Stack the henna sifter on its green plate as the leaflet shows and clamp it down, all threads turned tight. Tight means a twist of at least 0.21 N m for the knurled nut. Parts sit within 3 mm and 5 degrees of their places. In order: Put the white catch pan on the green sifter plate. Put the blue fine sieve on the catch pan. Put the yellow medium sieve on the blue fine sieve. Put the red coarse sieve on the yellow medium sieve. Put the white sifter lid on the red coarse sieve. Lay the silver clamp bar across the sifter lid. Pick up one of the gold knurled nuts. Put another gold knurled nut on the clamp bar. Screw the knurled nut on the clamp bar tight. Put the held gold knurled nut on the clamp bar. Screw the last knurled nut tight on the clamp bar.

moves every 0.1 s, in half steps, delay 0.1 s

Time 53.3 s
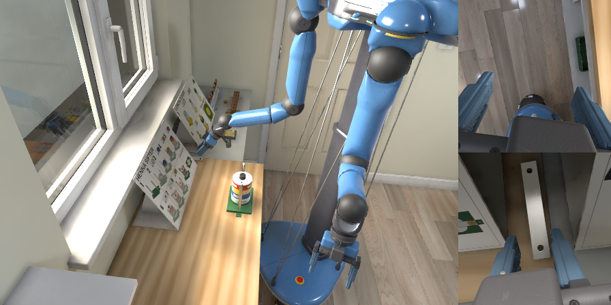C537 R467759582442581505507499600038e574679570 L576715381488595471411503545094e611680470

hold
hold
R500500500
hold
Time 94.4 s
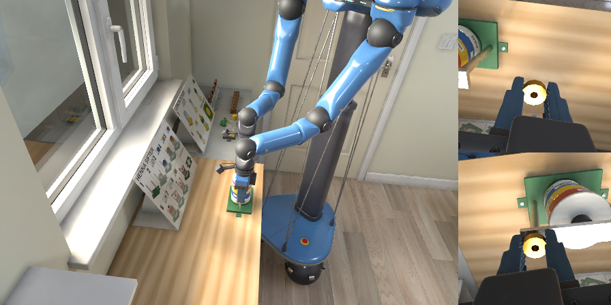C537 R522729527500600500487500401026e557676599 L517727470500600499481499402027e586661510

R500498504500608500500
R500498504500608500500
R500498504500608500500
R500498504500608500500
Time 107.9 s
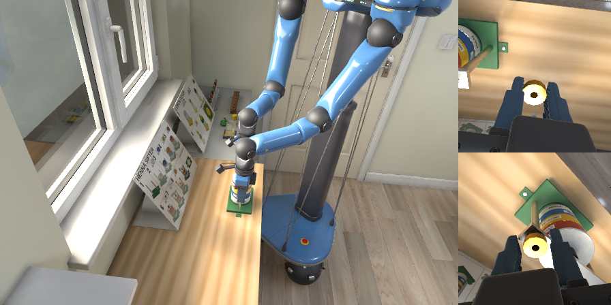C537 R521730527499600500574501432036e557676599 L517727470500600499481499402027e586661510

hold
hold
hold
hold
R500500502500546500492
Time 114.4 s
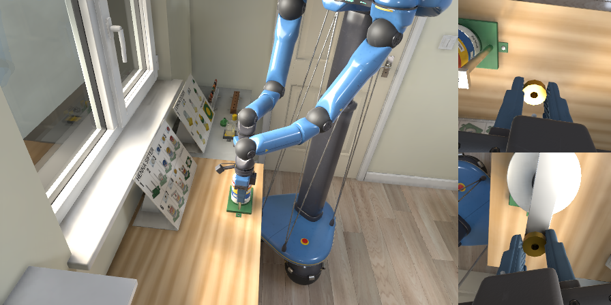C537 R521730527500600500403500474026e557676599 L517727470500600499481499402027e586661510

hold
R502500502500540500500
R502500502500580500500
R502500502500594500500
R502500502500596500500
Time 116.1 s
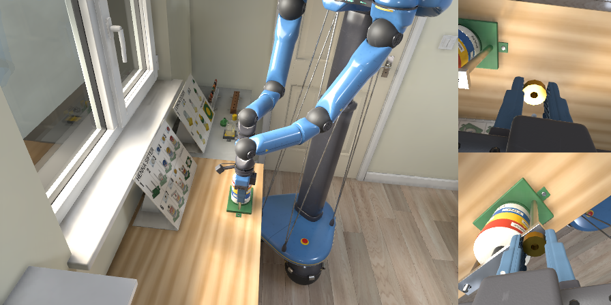C537 R522730527500600500563500578026e557676599 L517727470500600499481499402027e586661510

R500500502500558500500
R500500502500558500500
R502500502500558500500
R502500502500558500500
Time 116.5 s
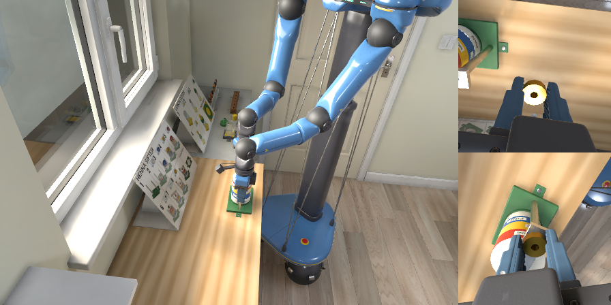C537 R521730527500600500590500544028e557676599 L517727470500600499481499402027e586661510

R502500502500558500500
R502500502500552500500
R502500502500534500500
hold
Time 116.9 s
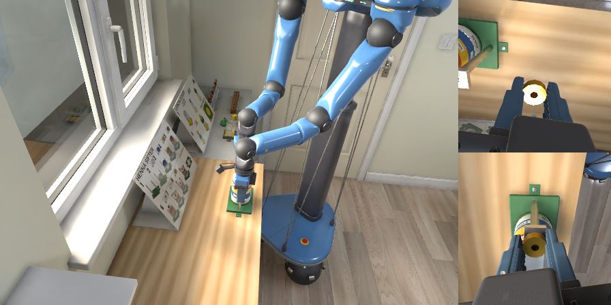C537 R521730527500600500600500506027e557676599 L517727470500600499481499402027e586661510

hold
R502498500500502500513
hold
hold
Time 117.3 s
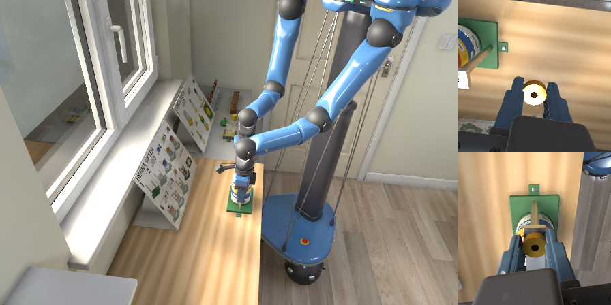C537 R521730527500600500600500505029e557677599 L517727470500600499481499402027e586661510

hold
R500498500
hold
R498496500
R500492500
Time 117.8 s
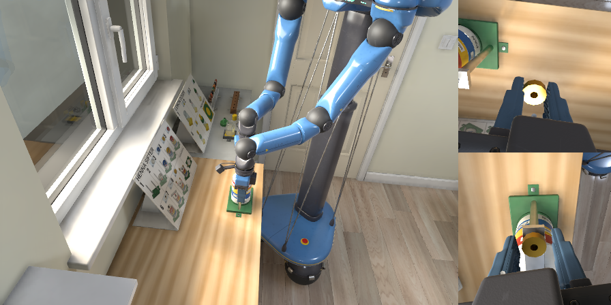C537 R522730527500600500600500504040e557676599 L517727470500600499481499402027e586661510

R502476500
R502458504500496500500
R511456513500492500500
R524466524500490500500 L500496506
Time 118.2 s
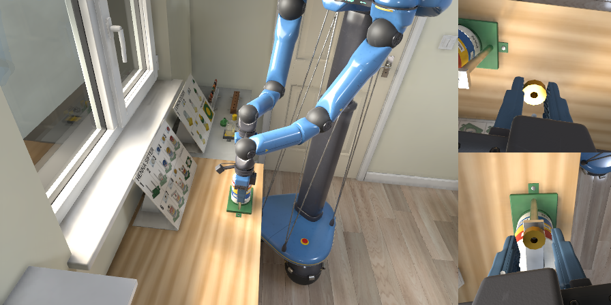C537 R522723528500600499600500506040e557677600 L517727470500600499481499402027e586661510

R537490542500486500500 L502482526500498500500
R548516553500482500500 L503466550500496500500
R552542557502480500500 L505454572500494500500
R550560555500478500500 L506450584500494500500
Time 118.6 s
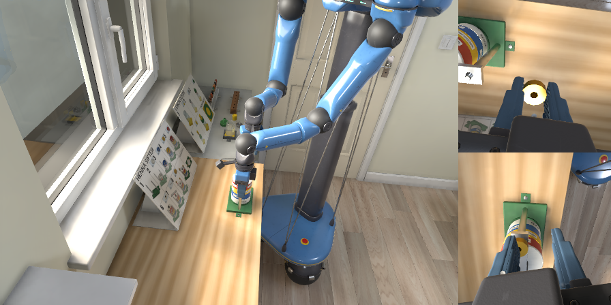C537 R529722535500600499599501516040e561679608 L517723476500600499482499402027e588663513

R539570550500480498500 L505462580502494498500
R529568544500482498500 L504482568502494498500
R518554537500488500500 L501510544
R512538529 L499528522500498500500
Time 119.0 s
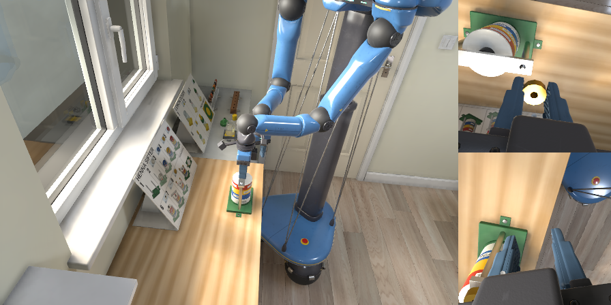C537 R538736547500600500595500531040e567680621 L518715493500600499487499401027e592668521

R507520516 L501522508
hold
hold
hold
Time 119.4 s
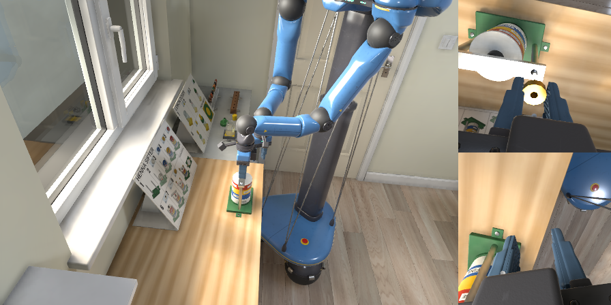C537 R540742550500600500595500533040e569679625 L518719496500600499488499401027e593668522

L502522500502500500500
L502542500
L502540500
L500528500
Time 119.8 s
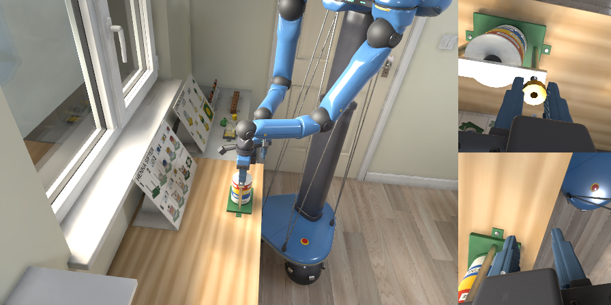C537 R540742550500600500595500533040e569679625 L518725496500600500488500401027e593668522

L500520500
L500514500
L500508500
hold
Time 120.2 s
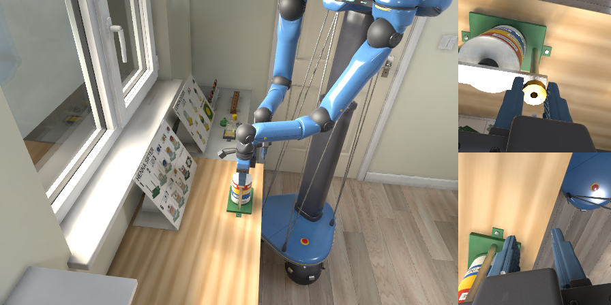C537 R540742550500600500595500533040e569679625 L518728495500600500488500401027e594668522

R498500500
hold
L500506502
L500492502
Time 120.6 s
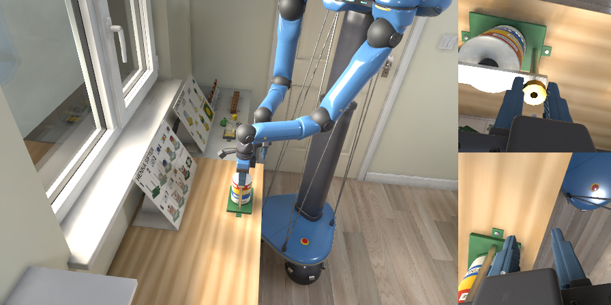C537 R540742551500600499595500533040e569679625 L518728495500600500488500401027e593668522

L500474500
L500460500
L500462500
L502478502
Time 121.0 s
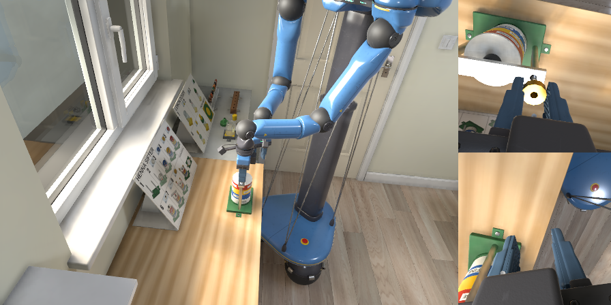C537 R539742550500600500595500533040e569679625 L518722495500600500488500401027e593668522

hold
L500498500
hold
hold
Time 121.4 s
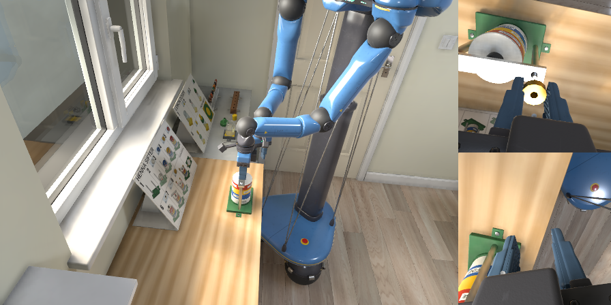C537 R540742551500600500595500533040e569679625 L518720496500600500488500401027e593668522

hold
L500518500
L500536500
L500534500
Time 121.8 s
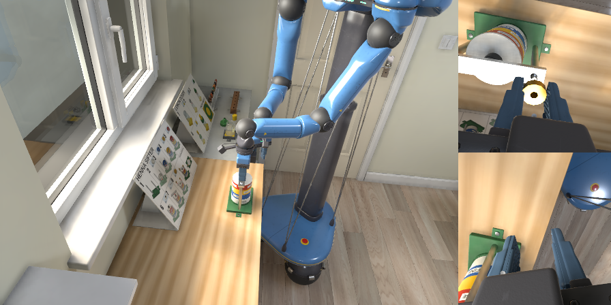C537 R540742551500600500595500533040e569679625 L518725495500600500488500401027e593668522

L500522500
L500516500
L500514500
L502508502
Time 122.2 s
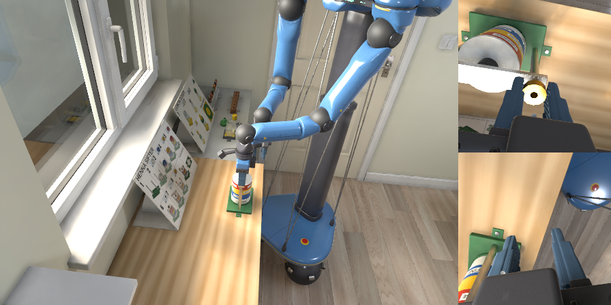C537 R540742550500600500595500533040e569679625 L518728495500600501488500401027e593668522

hold
hold
L500500500500500500500
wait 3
L502502500500542500500
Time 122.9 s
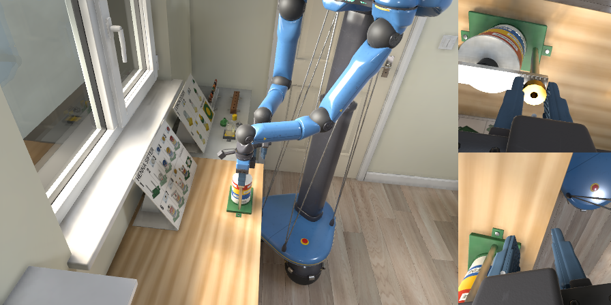C537 R540742551500600500595500533040e569679625 L518729495500600500488500401027e593668522

L504504500500586500500
L504504500500604500500
L504504500500606500500
L504504500500606500500
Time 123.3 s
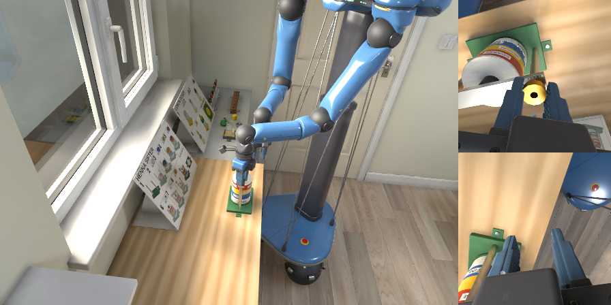C537 R540742551500600500595500533040e569679625 L518729495500600500433500426027e593668522

L504504500500604500500
L504504500500604500500
L504504500500606500500
L504504500500606500500
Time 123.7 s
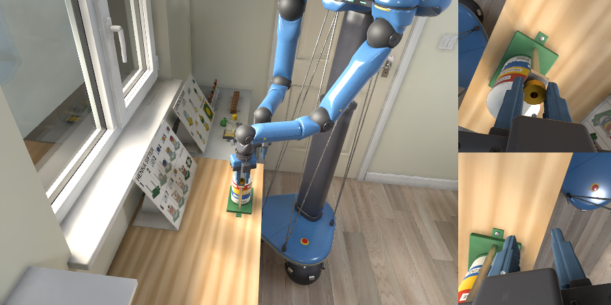C537 R539742551500600500595500533040e569679625 L518729495500600500400500496027e593668522

L504504500500604500500
L504504500500604500500
L504504500500606500500
L504504498500606500500
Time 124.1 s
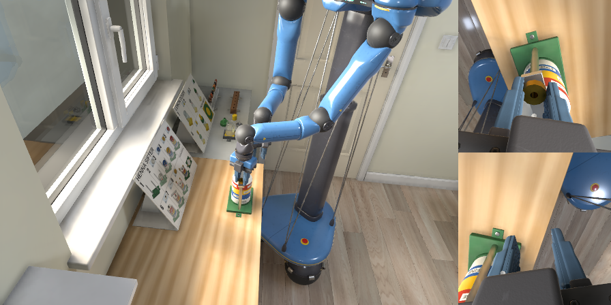C537 R539742551500600500595500533040e569679625 L518729495500600500427500568027e593668522

L504504498500604500500
L504504498500604500500
L504502498500606500500
L504502498500606500500
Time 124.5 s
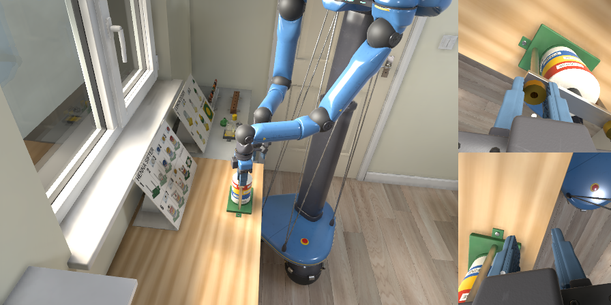C537 R540742551500600499595500533040e569679625 L518729495500600500497500600027e593668522

L504502498500604500500
L504502498500604500500
L504502498500606500500
L504502498500606500500
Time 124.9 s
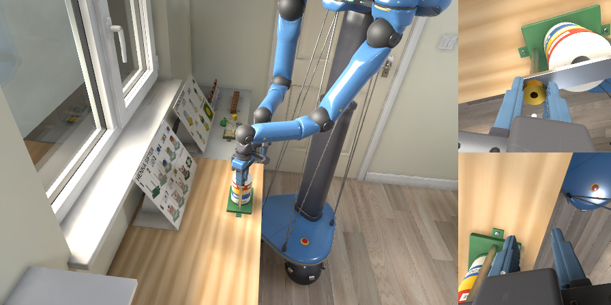C537 R540742551500600500595500533040e569679625 L518729496500600500562500579027e593668522

L504502498500604500500
L504502498500604500500
L504502498498606500500
L504502498498606500500
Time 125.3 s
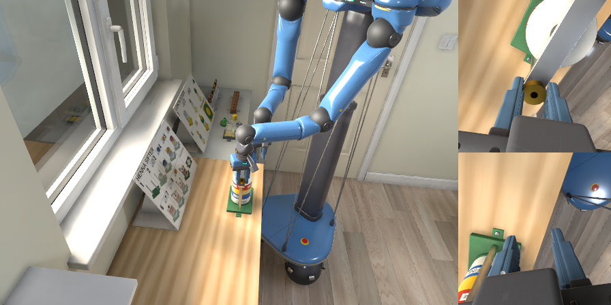C537 R540742551500600500595500533040e569679625 L518729496500600500600500501027e593668522

L504502498500604500500
L504502498500604500500
L504502498500600500510
L504502498500570500500
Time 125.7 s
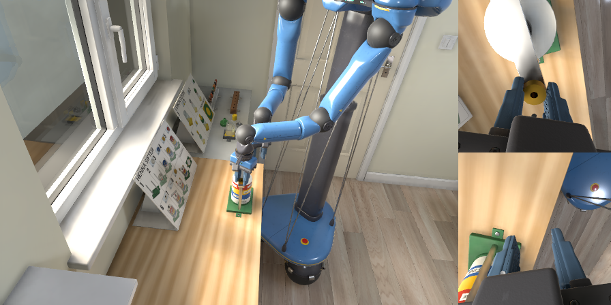C537 R540742551500600500595500533040e569679625 L518729496500600500578500437027e594668522

L504502498500534500500
L504502498500514500500
L502502500
hold
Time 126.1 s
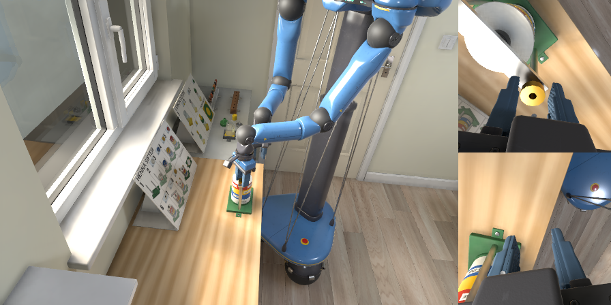C537 R540742551500600500595500533040e569679625 L518729495500600500552500415037e594669522

hold
hold
hold
hold
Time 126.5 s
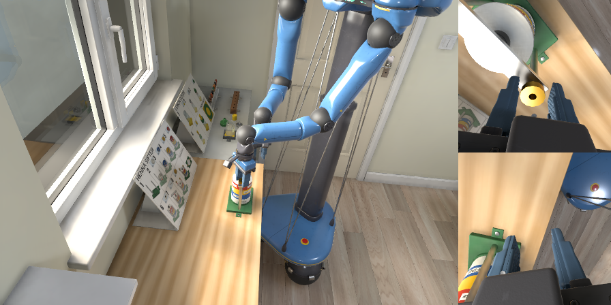C537 R540742551500600500595500533040e569679625 L518729495500600500552500414037e594669522

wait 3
L498500500500456500500
L498500500500410500500
L500498502500396500500
L502498502500396500500
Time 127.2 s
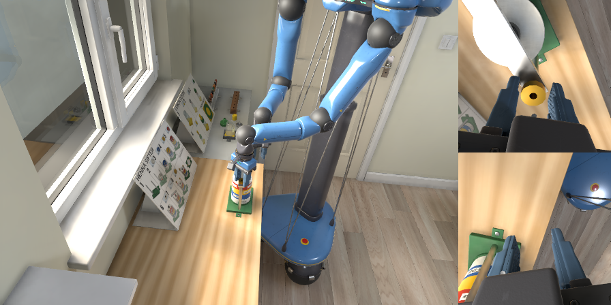C537 R540742551500600500595500533040e569679625 L518730495500600500577500436037e594668522

L500500500500394500500
L500500500500394500500
L500500500500394498500
L500500500500394498500
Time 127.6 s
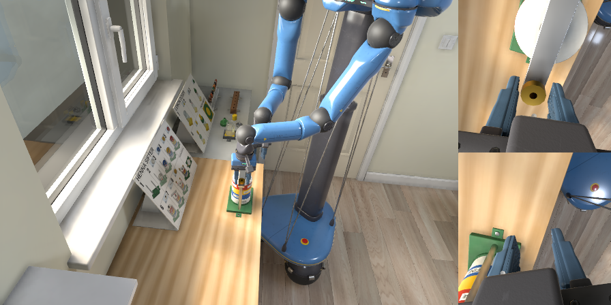C537 R540742551500600500595500533040e569679625 L518729496499600500599501510037e594669522

L500500500500394500500
L502500500500396500500
L502500500500396500500
L500498500500394500500
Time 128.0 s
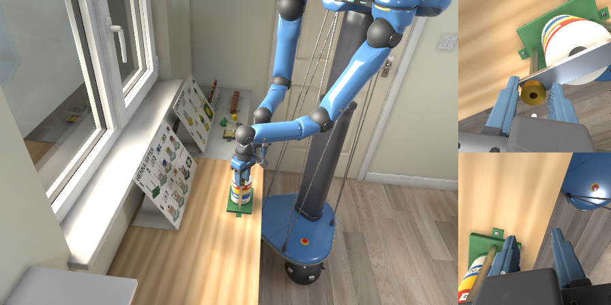C537 R540742551500600500595500533040e569679625 L518730495500600500554500584037e593668522

L500500500500394500500
L500500500500396500500
L500500500500394500500
L500500500500394500500
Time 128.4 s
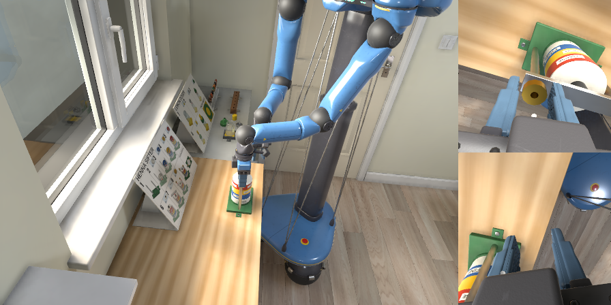C537 R540742551500600500595500533040e569679625 L518730495500600500487500599037e593668522

L500500500500394500500
L500498500500394500500
L500498500500396500500
L500500502500396500500
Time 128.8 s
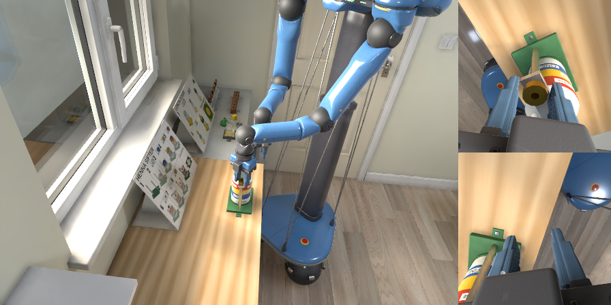C537 R540742551500600500595500533040e569679625 L518730495500600500419500559037e593668522

L500500502500394500500
L500500500500394500500
L500500500500394500500
L500500500500394500500
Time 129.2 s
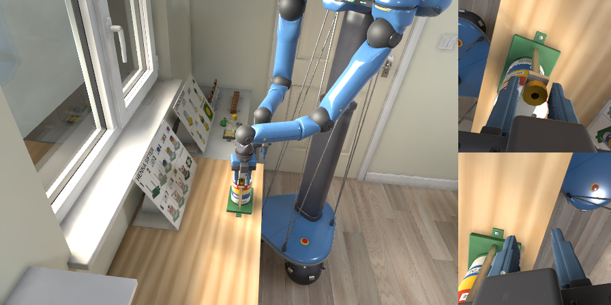C537 R540742551500600500595500533040e569679625 L518730496500600500401500484037e593668522

L500500500500396500500
L500498500498396500500
L500498500498394500500
L502500500500400500482
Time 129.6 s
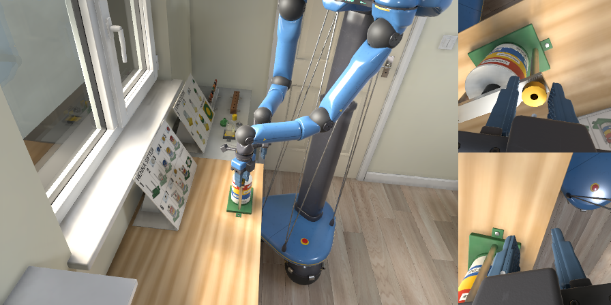C537 R540742550500600500595500533040e569679625 L518730495500600500443500418037e593668522

L502500500500432500500
L500500500500466500500
L500500500500486500500
hold
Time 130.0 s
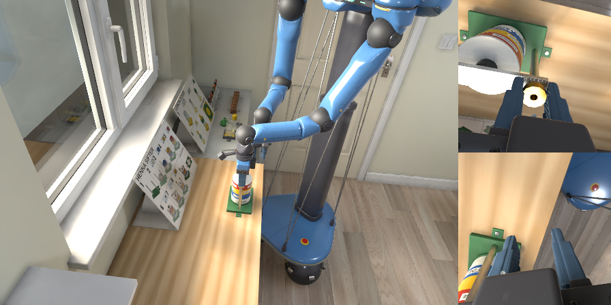C537 R540742551500600500595500533040e569679625 L518730495500600500492500400027e593668522

hold
L500500500500502500492
hold
hold
L500500500500544500500
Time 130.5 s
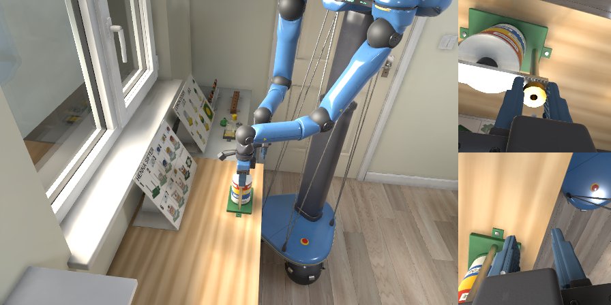C537 R540742551500600500595500533040e569679625 L518730495500600500493500400026e593668522

L500500500500588500500
L500500500500604500500
L500500502500606500500
L500500502500606500500
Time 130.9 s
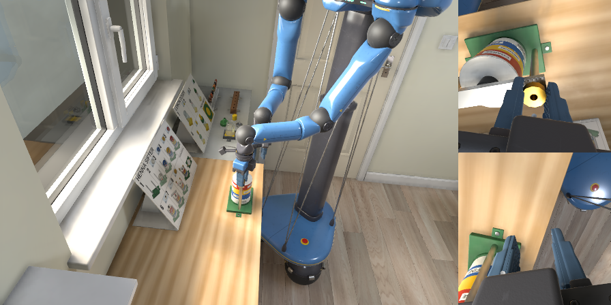C537 R540742550500600500595500533040e569679625 L518730495500600500436500423026e593668522

L500500502502606500500
L500500502500606500500
L502500502500606500500
L502500504500606500500
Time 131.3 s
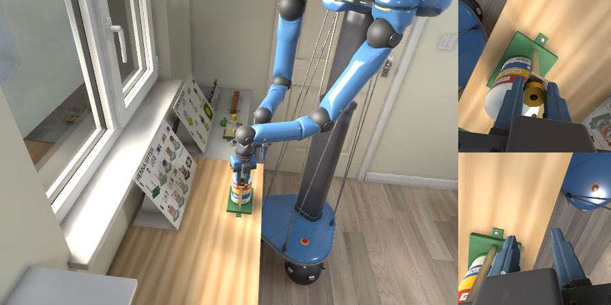C537 R540742550500600500595500533040e569679625 L518730495500600500400500492026e593668522

L502500504500606498500
L502500504502606498500
L504500504502606498500
L504500502500604498500
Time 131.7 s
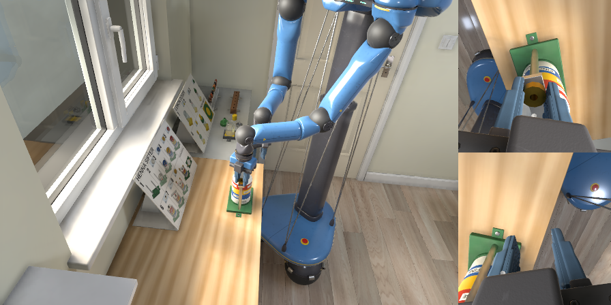C537 R540742550500600500595500533040e569679625 L517730495500600500425500567026e593668522

L504500502500604498500
L504500502500606498500
L504500502500606498500
L504500502500606498500
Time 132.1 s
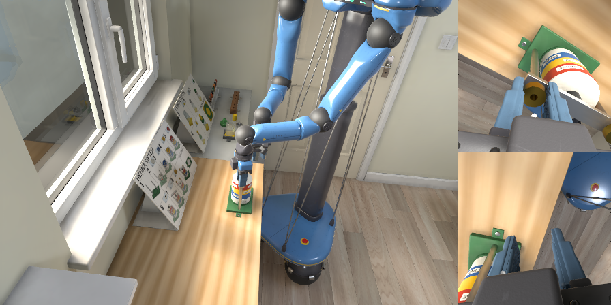C537 R539742551500600500595500533040e569679625 L517730495500600500485500599026e593668522

L506500500500606498500
L506500500500606498500
L504500500500604500500
L504500500500606500500
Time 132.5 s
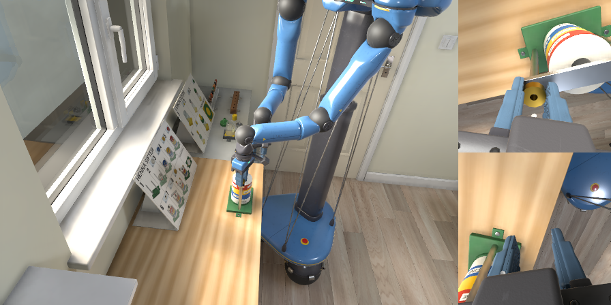C537 R539742551500600500595500533040e569679625 L517730496500600500561500579026e593668522

L504500498498606498500
L504500498498604500500
L504500498500604500500
L502500498500606500500
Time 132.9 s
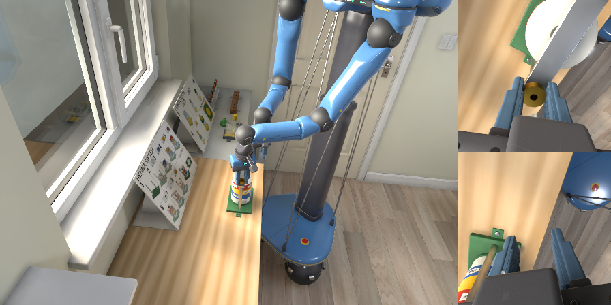C537 R540742551500600500595500533040e569679625 L518730496500600500600500501026e593668522

L502500498500606500500
L502500498500606500500
L502500498500600500510
L500500498500568500500
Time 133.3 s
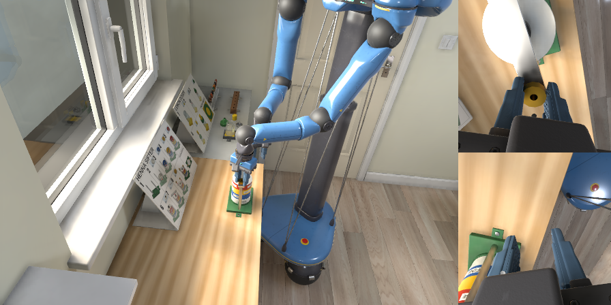C537 R540742551500600500595500533040e569679625 L518730496500600500577500436026e593668522

L500500498500534500500
L500500498500514500500
L500498500
hold
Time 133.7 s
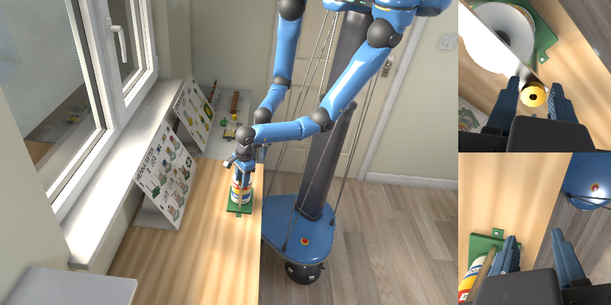C537 R540742550500600500595500533040e569679625 L518730495500600500551500414036e593668522

hold
hold
hold
L500500500500454500500
L500500500500408500500
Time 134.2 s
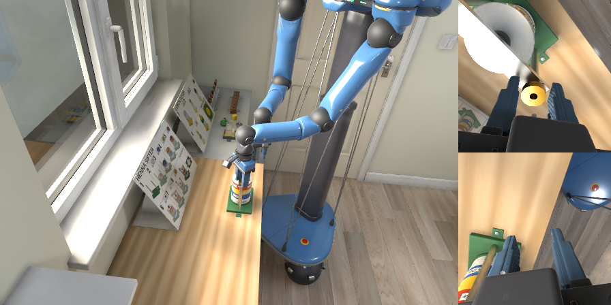C537 R540742551500600500595500533040e569679625 L518730496500600500551500414036e593668522

L500500500500392500500
L500500500500390500500
L500500500500390500500
L502498500500392500500
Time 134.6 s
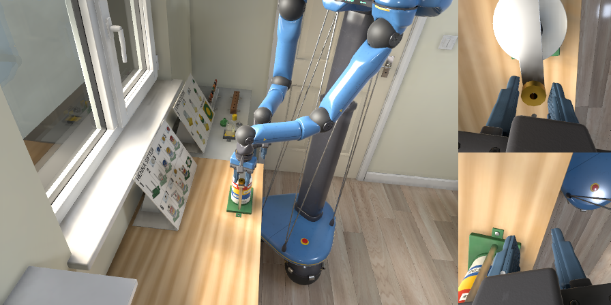C537 R540742551500600500595500533040e569679625 L518730495500600500598500483036e593668522

L502498500500392500500
L500500500500390500500
L500500500500390500500
L500500502500392498500
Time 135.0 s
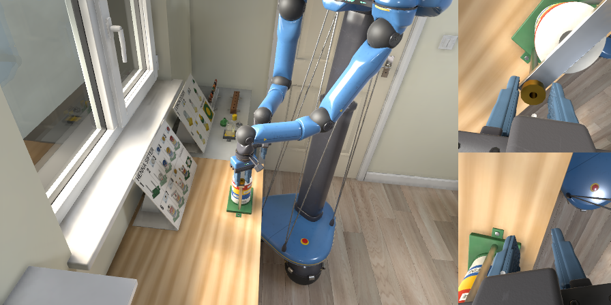C537 R540742551500600500595500533040e569679625 L518730495500600500579500561036e594669522

L500500502500392498500
L500498500500392500500
L500498500500390500500
L500500500500390500500
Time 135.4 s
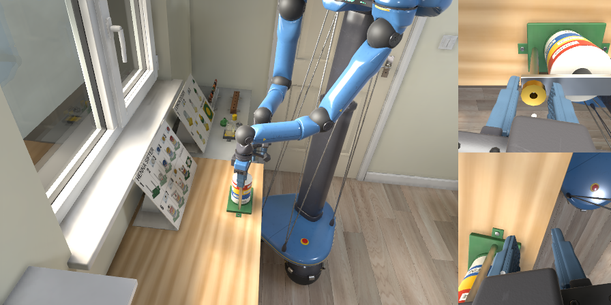C537 R540742551500600500595500533040e569679625 L518730496500600500520500598036e593668522

L500500500500392500500
L500500500500392500500
L500500500500392500500
L500500500500390500500
